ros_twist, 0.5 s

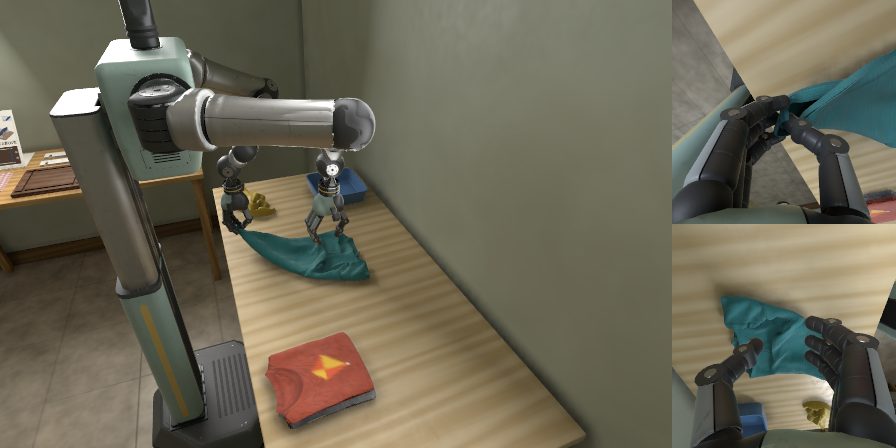R 433 -125 203, -5 0 -100, -100 0 5, 48, tips 0 -34 145, 23 32 147, 0 32 147, -23 32 147. L 197 137 111, 0 0 -100, 88 -47 0, 0, tips 0 6 143, 23 -3 144, 0 -12 147, -23 -3 144. Base. Camera 131 -1022 897, 28 77 -57, 94 -34 0

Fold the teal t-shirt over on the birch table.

right_twist: {linear: {x: -0.062, y: -0.027, z: -0.012}, angular: {x: -0.01, y: -0.09, z: 0.00}}
right_gripper: {position: 0.048}
right_thumb: {thumb_x: 0.000, thumb_y: 0.000, thumb_z: 0.000}
right_index: {index_x: 0.000, index_y: 0.000, index_z: 0.000}
right_middle: {middle_x: 0.000, middle_y: 0.000, middle_z: 0.000}
right_ring: {ring_x: 0.000, ring_y: 0.000, ring_z: 0.000}
left_twist: {linear: {x: -0.040, y: 0.000, z: -0.098}, angular: {x: -0.01, y: -0.01, z: -0.30}}
left_gripper: {position: 0.000}
left_thumb: {thumb_x: 0.000, thumb_y: 0.000, thumb_z: 0.000}
left_index: {index_x: 0.000, index_y: 0.000, index_z: 0.000}
left_middle: {middle_x: 0.000, middle_y: 0.000, middle_z: 0.000}
left_ring: {ring_x: 0.000, ring_y: 0.000, ring_z: 0.000}
cmd_vel: {linear: {x: 0.000, y: 0.000}, angular: {z: 0.000}}
